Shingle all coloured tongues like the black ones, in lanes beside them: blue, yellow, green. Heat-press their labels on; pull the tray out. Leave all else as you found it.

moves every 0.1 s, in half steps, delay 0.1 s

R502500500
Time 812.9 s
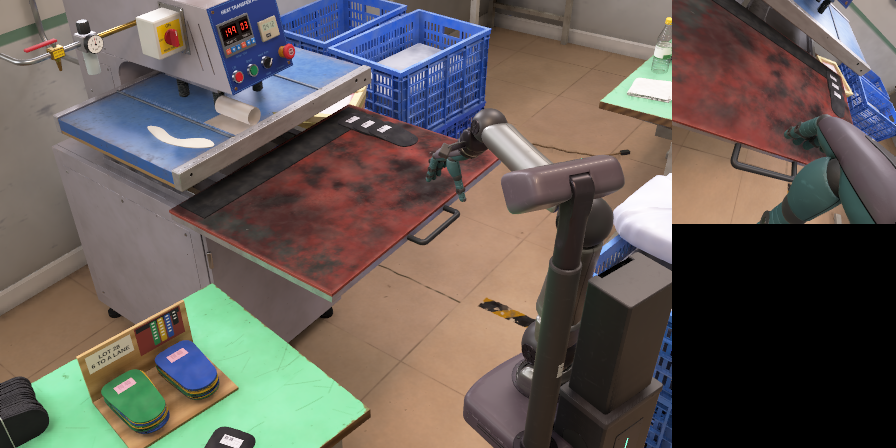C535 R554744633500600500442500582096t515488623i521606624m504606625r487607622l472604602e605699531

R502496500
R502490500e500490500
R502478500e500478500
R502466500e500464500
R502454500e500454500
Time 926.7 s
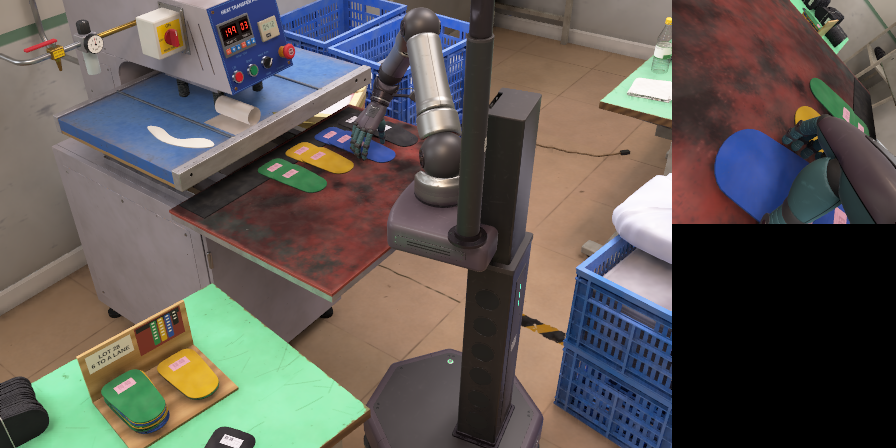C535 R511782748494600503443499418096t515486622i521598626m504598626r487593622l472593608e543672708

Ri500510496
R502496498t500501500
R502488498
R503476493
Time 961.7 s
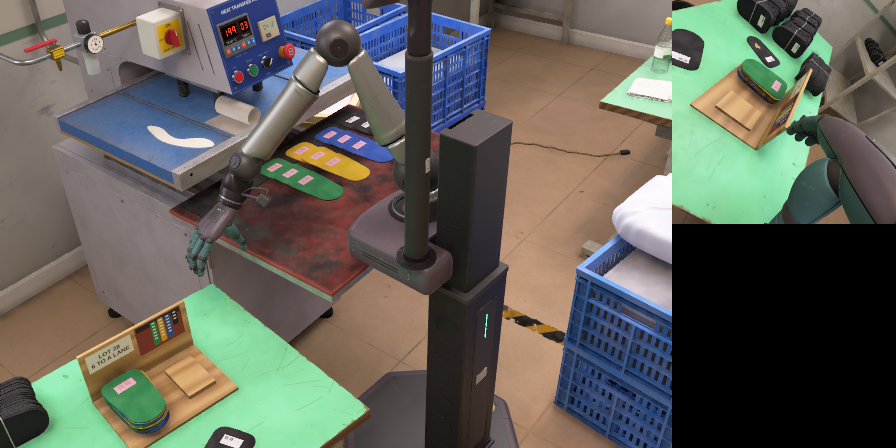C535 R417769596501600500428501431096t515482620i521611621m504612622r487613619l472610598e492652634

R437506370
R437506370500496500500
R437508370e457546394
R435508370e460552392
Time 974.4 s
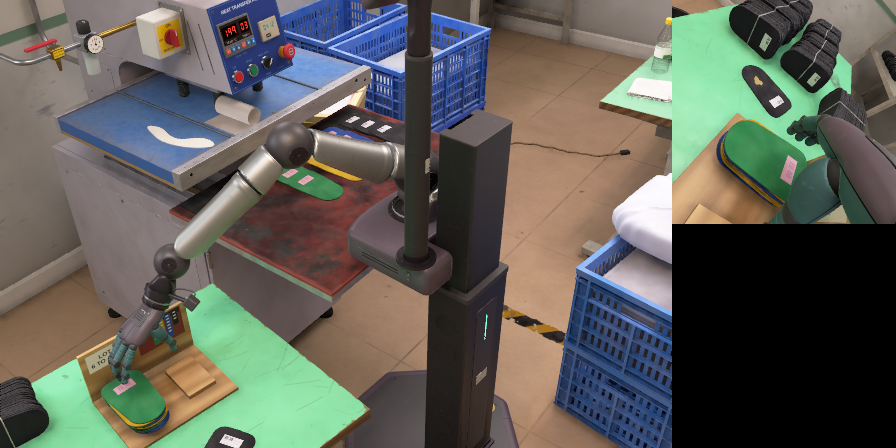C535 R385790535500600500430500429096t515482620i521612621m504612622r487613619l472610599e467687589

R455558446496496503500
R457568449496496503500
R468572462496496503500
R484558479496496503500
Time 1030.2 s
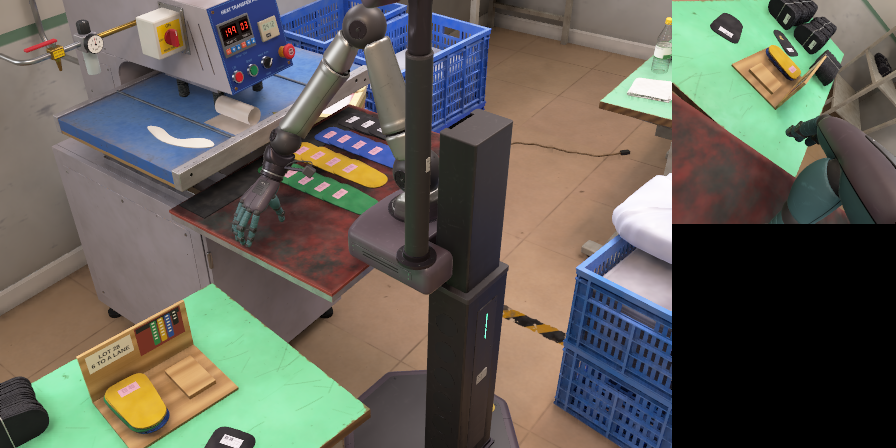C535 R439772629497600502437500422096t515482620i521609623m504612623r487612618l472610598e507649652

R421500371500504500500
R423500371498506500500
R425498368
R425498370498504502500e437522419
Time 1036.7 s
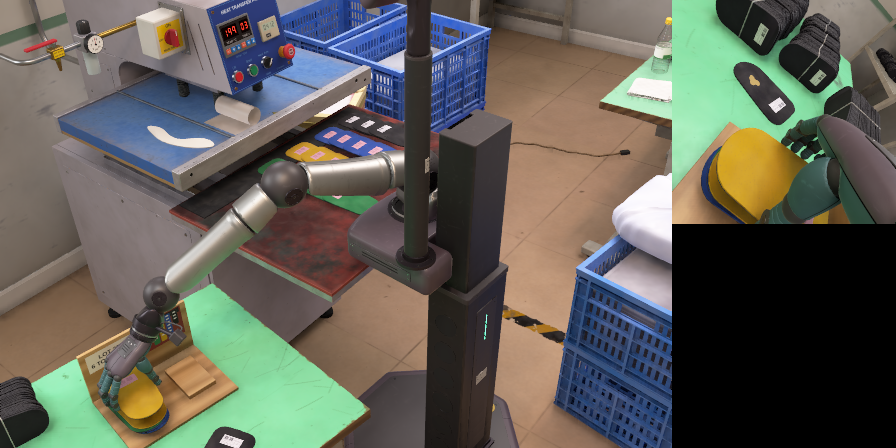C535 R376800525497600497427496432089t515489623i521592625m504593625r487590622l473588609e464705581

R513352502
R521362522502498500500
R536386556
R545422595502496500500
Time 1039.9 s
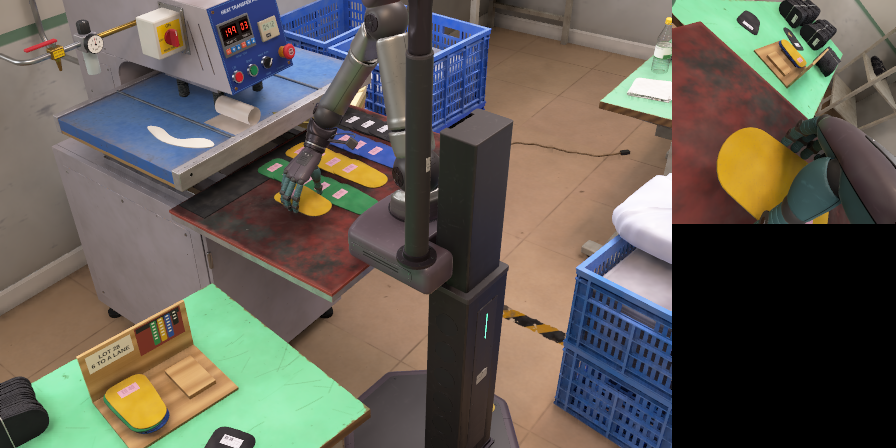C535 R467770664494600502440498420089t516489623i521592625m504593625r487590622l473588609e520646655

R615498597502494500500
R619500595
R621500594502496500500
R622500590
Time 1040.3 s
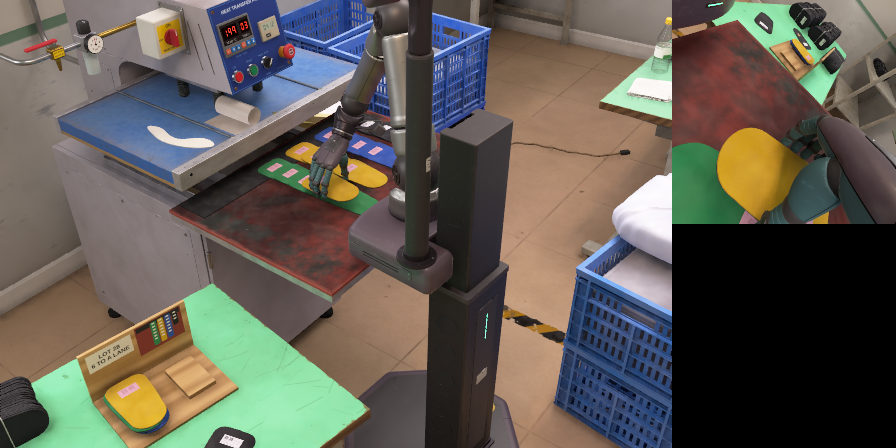C535 R485770680493600503442498419089t515489623i521592625m504593625r487590622l473588609e526647659

R623498588502496500500
R625506583
R622518582500498498500
R604536571
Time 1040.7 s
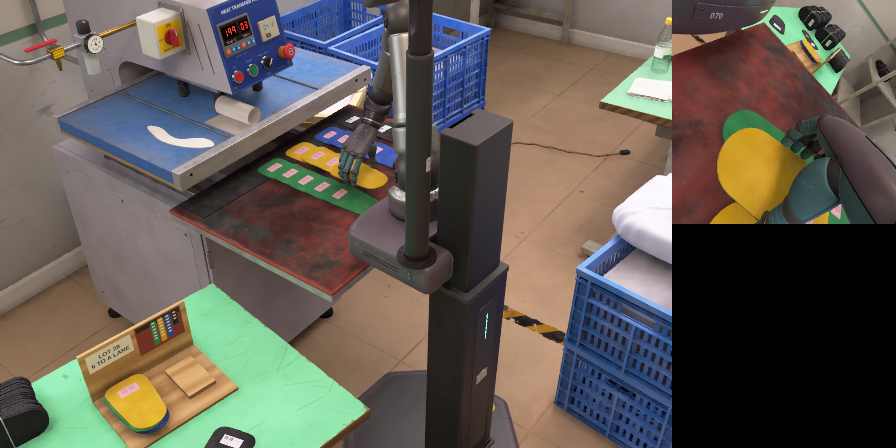C535 R505771694493600503443499418089t515489623i521592625m504593625r487590622l473588609e531649665

R570556553e511542567
R537560531
R513550516
R503530505
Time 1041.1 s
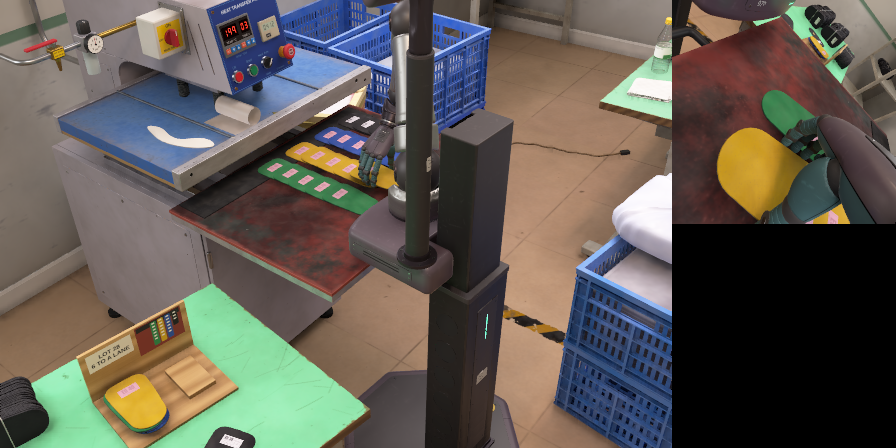C535 R516779703493600502443498418089t515489623i521592625m504593625r487590622l473588609e534656675

R500514500
hold
hold
hold
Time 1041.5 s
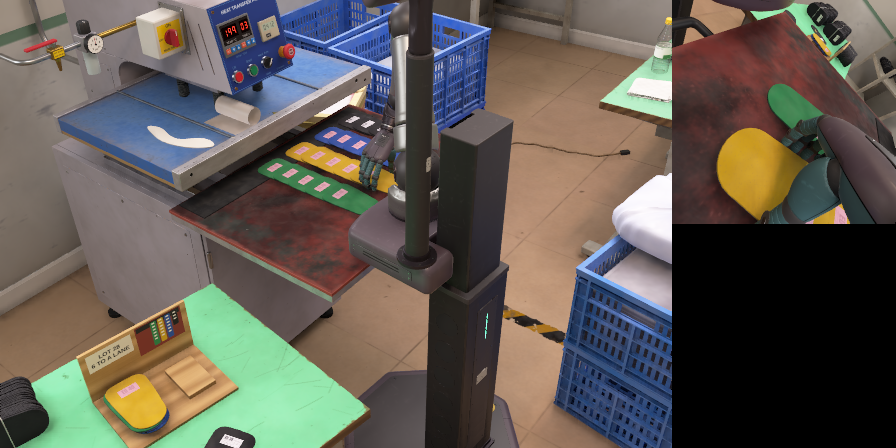C535 R517782704494600503443499418089t515489623i521592625m504593625r487590622l473588609e534658678

hold
hold
R500500498
R499500496
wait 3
Rt500504501i500497500m500499500
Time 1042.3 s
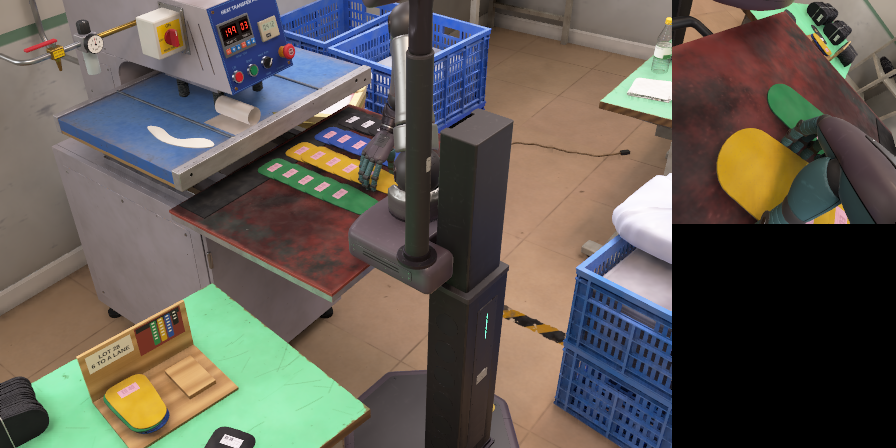C535 R516782703494600503443499418089t516489623i521592625m504593625r487590622l473588609e534658678

Rt500501500i500499500
Rt500499499i500501500m500501500r500501500l500501500
Rt500497498i500504500m500504500r500504500l500503499
Rt500494497i500505500m500506500r500506500l500505498
R500498498t500489495i500518496m500518497r500518497l499518491
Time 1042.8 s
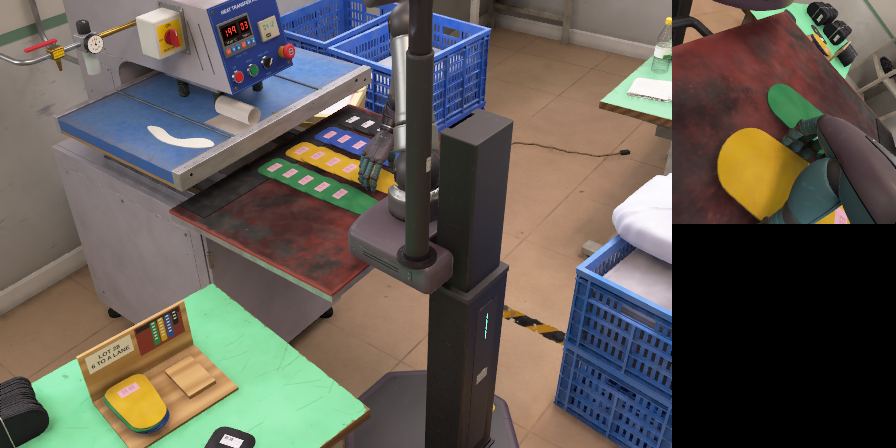C535 R516782703494600503443499418094t516487622i521595625m503595625r487593622l473590609e534658678

Rt500493497l499518491
Rt500500499i500511496r500513497l500514492
R502496498t499504502r500506499
R504488497l500503497
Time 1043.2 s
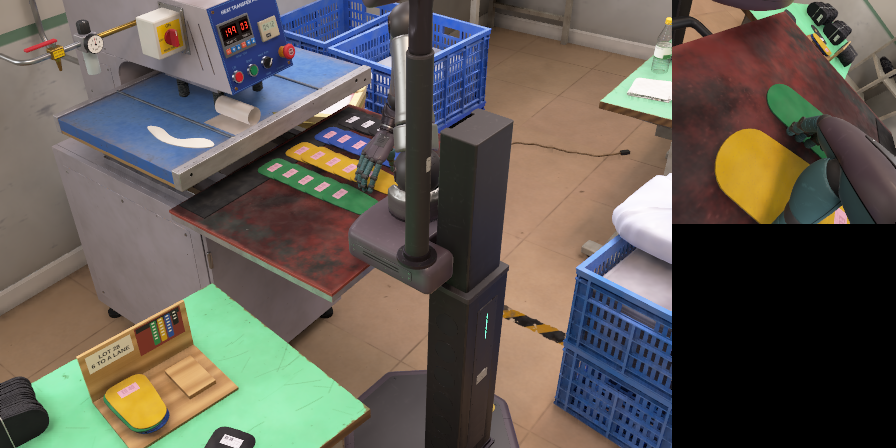C535 R516782703494600503443499418096t516480619i521611621m503612623r487610619l472606601e534658678

R503474495t500501501l499503498
R495454487
R479438478
R445442460500502500500
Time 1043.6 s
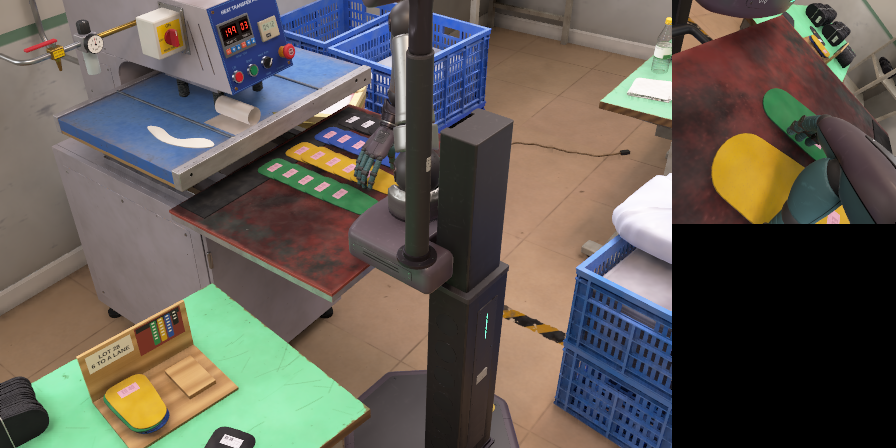C535 R516777702494600503443499418096t515482620i521611621m503612622r487612619l472610598e534656676

R410458447
R385478435500504500500
R376492429
R374498421500504500500
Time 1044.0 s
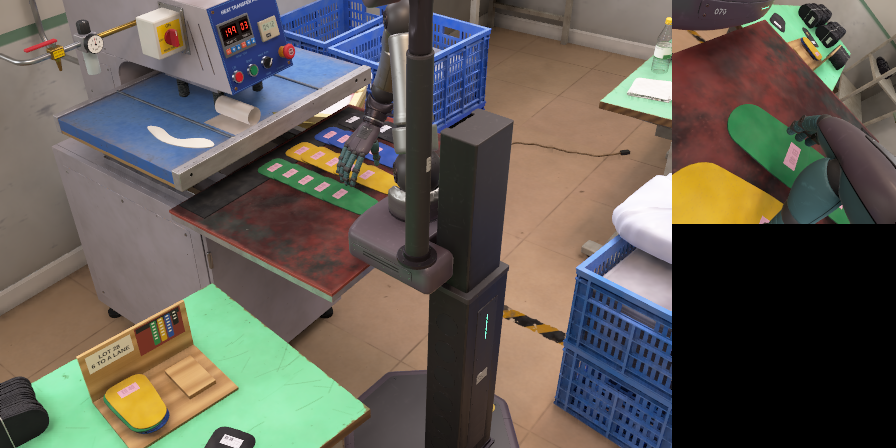C535 R502771695494600503442499418096t515482620i521611621m503612622r487612619l472610598e531650667

R377500416498504500500
R382500409498504500500
R386500407498504500500e462492471
R389500402500504500500
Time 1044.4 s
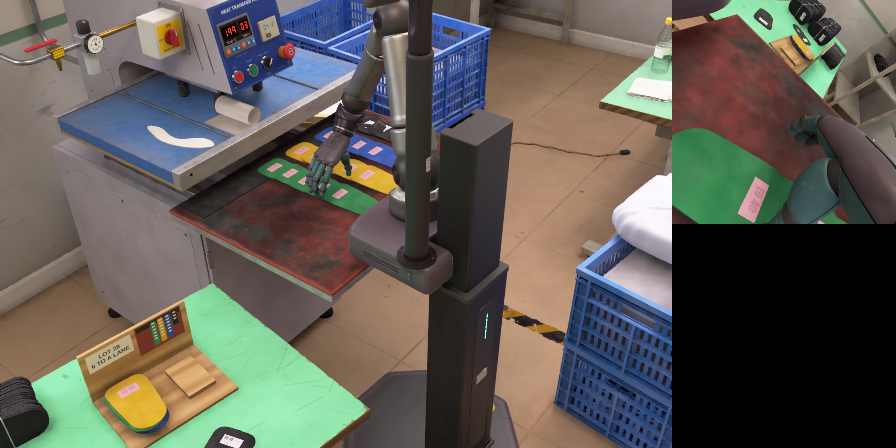C535 R482771681495600503441499420096t515482620i521611621m503612622r487612619l472610598e526649662

R392500399500504500500
R395500394500504500500
R399500392498504500500
R402500389498504500500
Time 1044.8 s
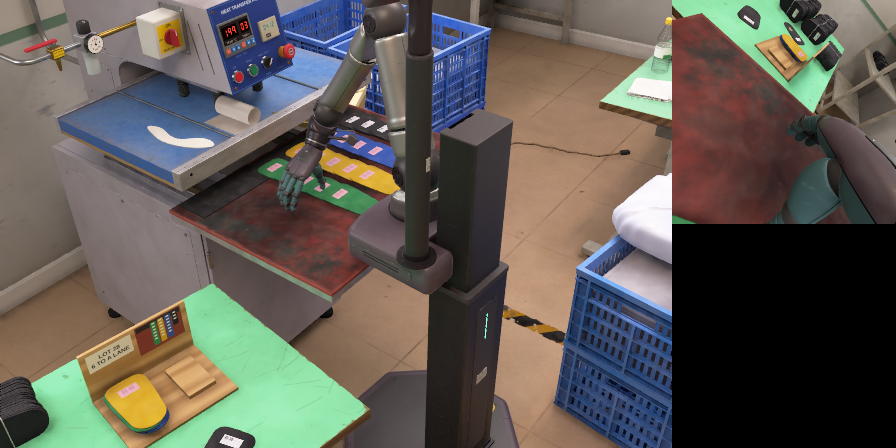C535 R464771666496600503439499421096t515482620i521611621m503612622r487612619l472610598e519648657

R404500387500504500500
R408500384500504500500
R411500381500504500500
R413500381498504500500
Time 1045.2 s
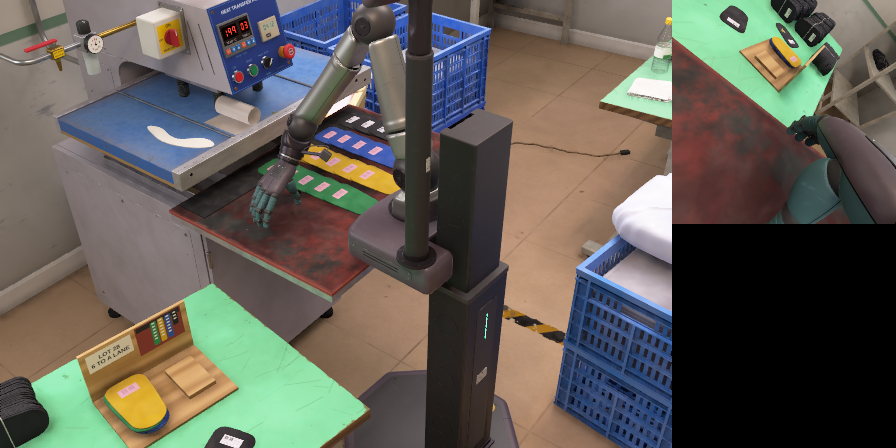C535 R448772648497600503437500422096t515482620i521611621m503612622r487612619l472610598e513648654

R417500378498504500500e446510474
R418500378498504502500e443512469
R422500375500504502500
R424500372498504500500
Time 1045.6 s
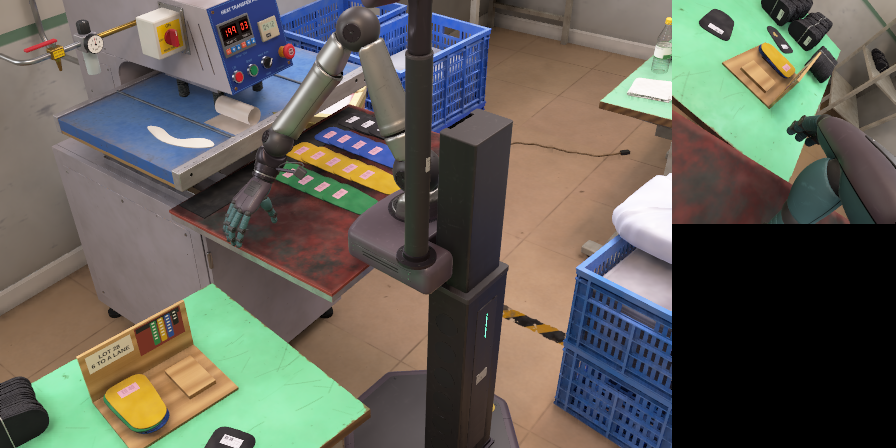C535 R434772628497600502435500424096t515482620i521611621m503612622r487612619l472610598e504650651

R426498372498504500500
R428498372498504500500
R429498371500506500500
R431500369
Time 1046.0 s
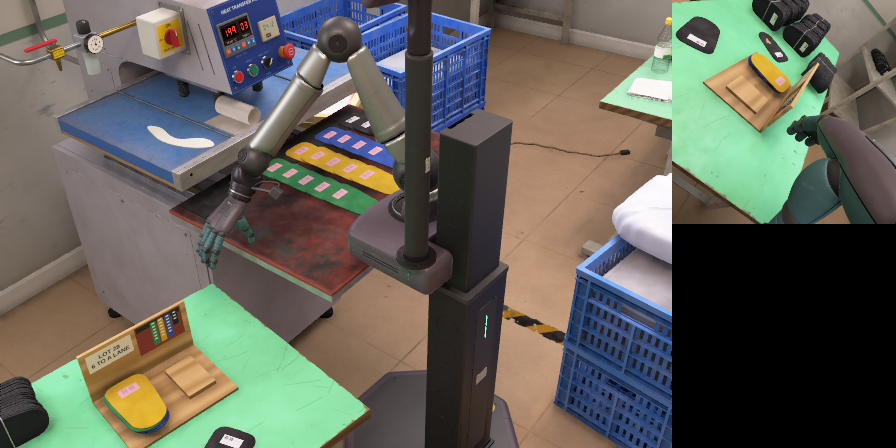C535 R421772608498600502434500425096t515482620i521611621m503612622r487612619l472610598e494653644

R433500369500504500500
R435500366498504500500e450526404
R437498368e457528394
R439498365498504502500
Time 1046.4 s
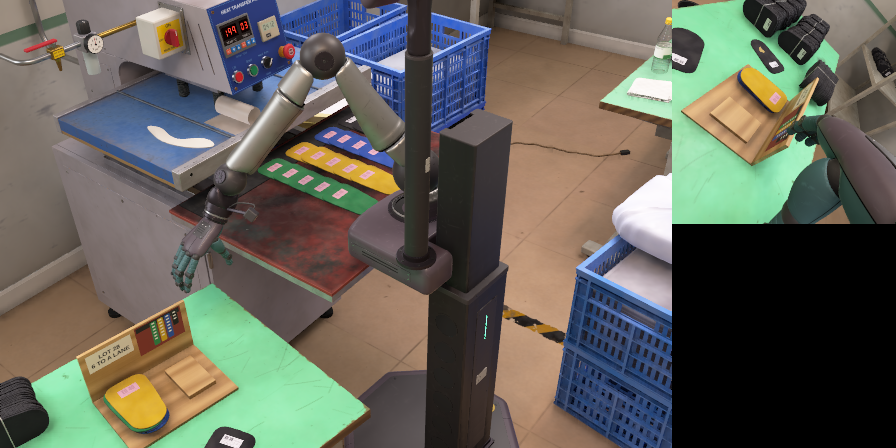C535 R409773587499600501432500427096t515482620i521611621m503612622r487612619l472610598e485656630

R440498365500504502500
R442498363500504500500
R444498362500504500500
R446500362498504500500
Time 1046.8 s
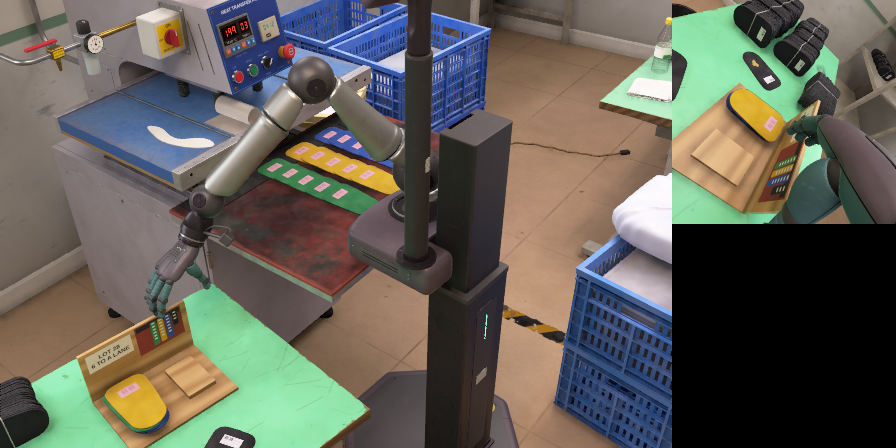C535 R399773565499600501430500429096t515482620i521611621m503612622r487612619l472610598e479662612

R446504364498504500500
R448524372498504500500
R453548385500504500500
R465580417500506500500e468594423
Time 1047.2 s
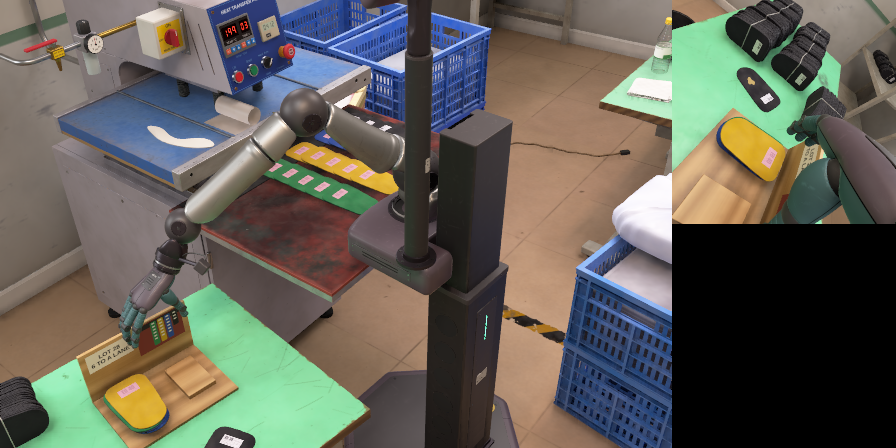C535 R390775544500600501428500430096t515482620i521611621m503612622r487612619l472610598e476671595

R478598449e466588450
R487596478498504502500e468572474
R495578495498504502500
R498548500
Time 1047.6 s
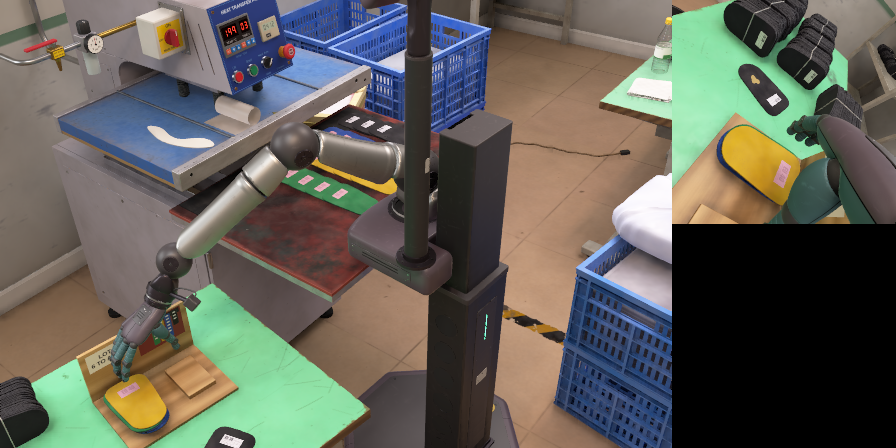C535 R386790535500600501427501432096t515482620i521611621m503612622r487612619l472610598e470685585

hold
hold
hold
hold
